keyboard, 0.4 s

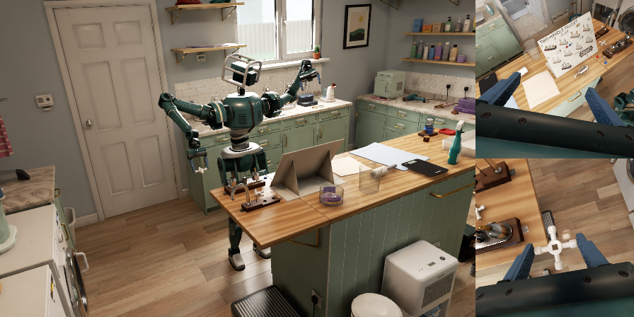R -262 776 1770, 21 85 -48, -92 1 -39, 71. L 465 432 2276, 2 57 -82, -90 36 23, 110. Base. Camera 1811, -2 38 93, 100 6 0

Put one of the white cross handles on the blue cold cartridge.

R> d88 f2 s4 q2 x10
